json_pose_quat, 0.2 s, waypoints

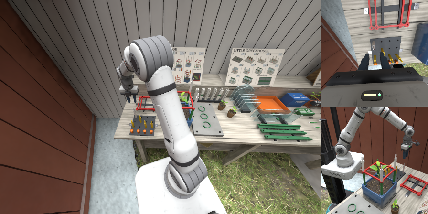R 580 150 195, -1 0 -100, -34 -94 1, 31. Base. Head -18 48. Camera -1 126 735, 64 -21 -74, -31 -95 0
{"arm": {"position": [0.580, 0.150, 0.195], "rotation": [0.003, 0.985, -0.172, -0.007], "gripper": 0.031}, "base": [0.000, 0.000, 0.000], "head": [-0.313, 0.837]}

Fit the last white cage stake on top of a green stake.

{"arm": {"position": [0.580, 0.154, 0.146], "rotation": [0.003, 0.984, -0.176, -0.006]}, "head": [-0.296, 0.839]}
